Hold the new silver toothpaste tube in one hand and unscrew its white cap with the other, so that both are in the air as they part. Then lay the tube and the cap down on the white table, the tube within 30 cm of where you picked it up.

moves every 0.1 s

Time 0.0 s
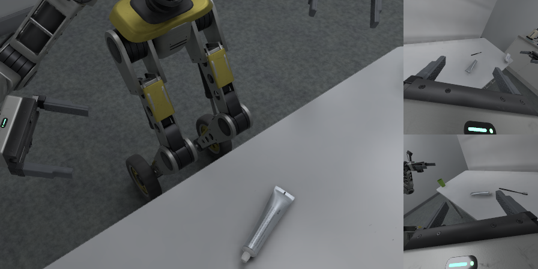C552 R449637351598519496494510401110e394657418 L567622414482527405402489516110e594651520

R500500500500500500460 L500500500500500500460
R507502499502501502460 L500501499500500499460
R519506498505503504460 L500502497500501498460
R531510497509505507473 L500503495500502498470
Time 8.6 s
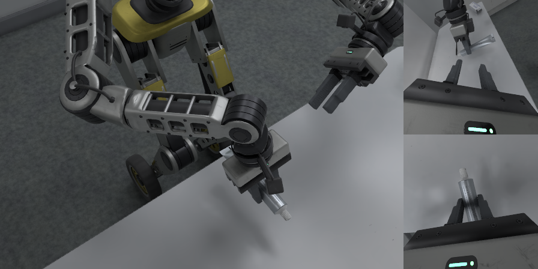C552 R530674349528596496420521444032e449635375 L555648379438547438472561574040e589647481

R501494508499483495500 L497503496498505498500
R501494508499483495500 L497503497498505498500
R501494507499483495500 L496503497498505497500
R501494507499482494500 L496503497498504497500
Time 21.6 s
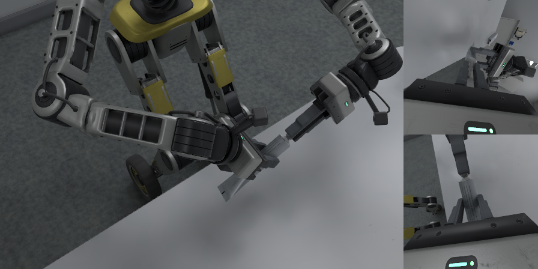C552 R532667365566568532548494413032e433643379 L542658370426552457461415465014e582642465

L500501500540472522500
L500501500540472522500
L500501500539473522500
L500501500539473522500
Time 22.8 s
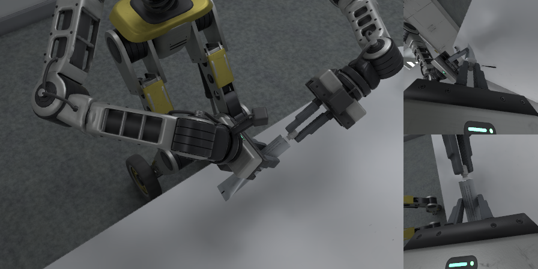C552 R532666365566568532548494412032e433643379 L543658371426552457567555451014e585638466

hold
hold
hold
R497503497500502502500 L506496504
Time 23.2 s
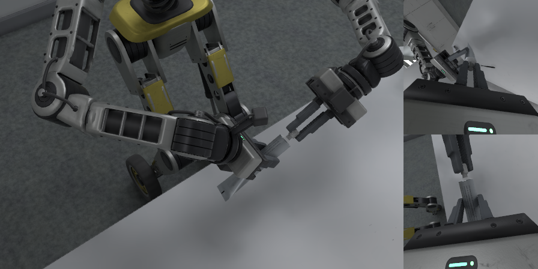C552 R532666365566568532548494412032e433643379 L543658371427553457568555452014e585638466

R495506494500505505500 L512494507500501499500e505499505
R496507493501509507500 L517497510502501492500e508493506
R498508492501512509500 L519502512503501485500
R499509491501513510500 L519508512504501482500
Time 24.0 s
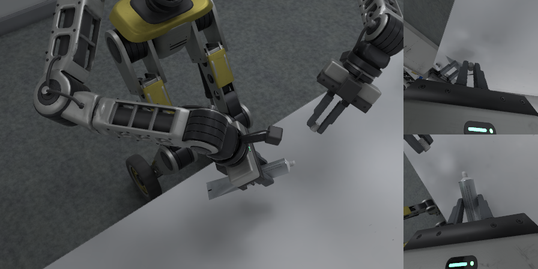C552 R531673358555582515520505402032e436640377 L556663379450578463583531454014e592630470

R501513491501513511500 L514524508504500481500
R501513492501513511500 L512526508503501481500
R502516492501513510500 L511528507503501481500
R502520492501513510500 L511532506504501481500
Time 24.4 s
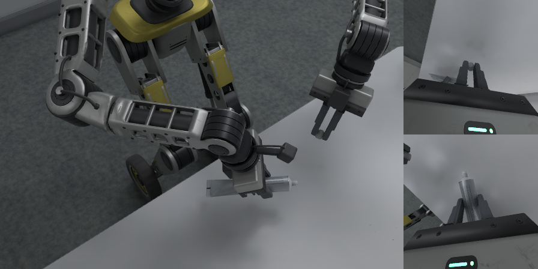C552 R532680354542590506497508400032e442639377 L562675383478592469588506454014e592628470

R502524492501512509500 L511535506504501482500e492512495
R502526494501507506500 L509536506503500486500e491520498
R502525497500503503500 L505535505502500490500e491520499
R501519498 L503527502
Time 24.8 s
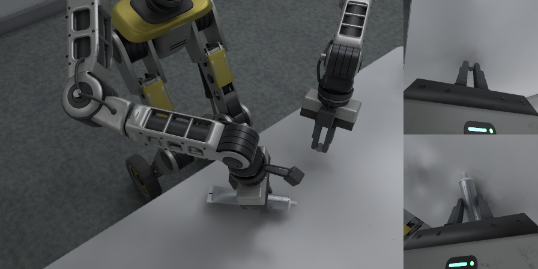C552 R533691352534594503484509402032e448641378 L566691385498597474587489453014e589635468

R500513499 L501518501
R500507500 L500509500500500500500
hold
hold
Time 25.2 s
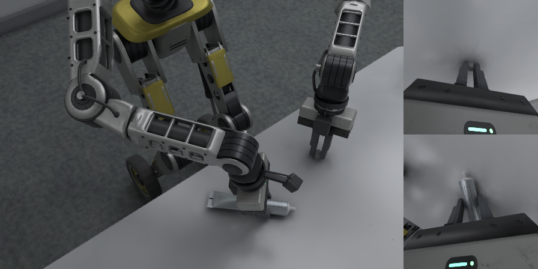C552 R533695351534594503484508402032e448643379 L566696385499597474587488453014e587637468

hold
hold
R500499500500500500520 L500500500500500500526
hold
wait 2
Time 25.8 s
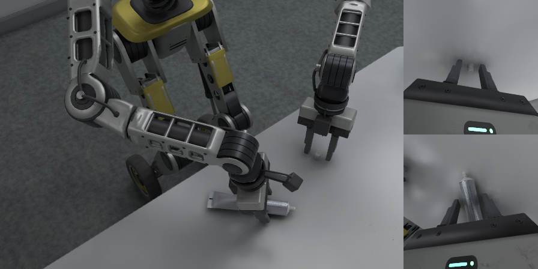C552 R533695351534594503484508402052e448643378 L566696385499597474587488453040e587637468

R499499500 L500498501
R498491500 L500490502
R496481500 L500481503e503498503
R494470501 L499471506e503502506
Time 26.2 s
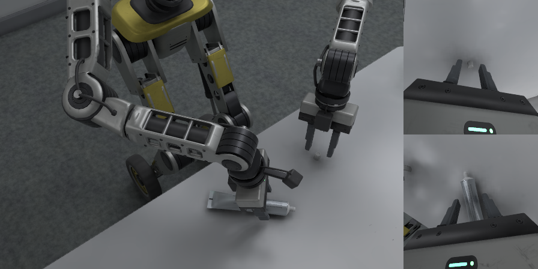C552 R532691351534594503484508402052e447641378 L566691386499597474587488453040e588636469

R491463503 L499463509e502505506
R488460505 L499460512e501506505
R487462506 L498462514e499508504
R489470506 L498470513e497508502
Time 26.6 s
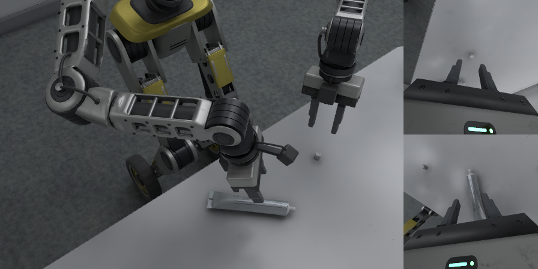C552 R527674353534594502484508402052e442635375 L565675391499597474587488453040e589639472

R491479505 L499478510e497506501
R495489503 L499489505e498503500
hold
hold
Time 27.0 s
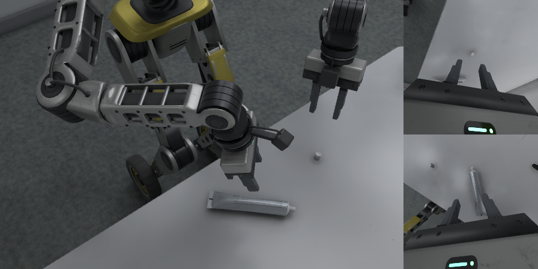C552 R525668355534594502484508402052e439633375 L565669394499597474587488453040e588640472

L500500500
hold
L500500500
hold
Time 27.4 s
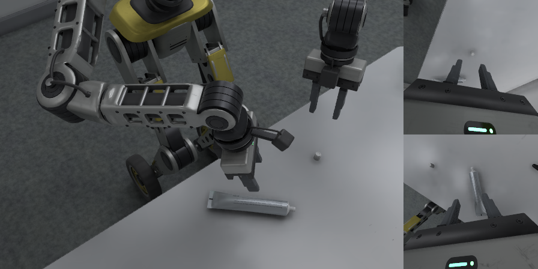C552 R525668355534594503484508402052e440633375 L565669394499597474587488453040e588640472

hold
hold
hold
hold
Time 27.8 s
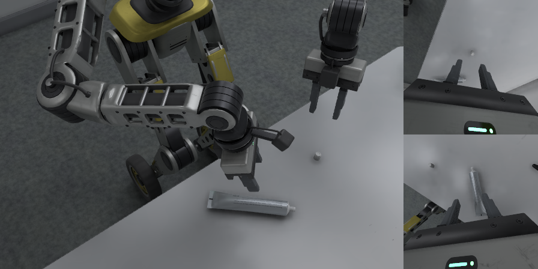C552 R525668355534594503484508402052e440633375 L565669394499597474587488453040e588640472

done
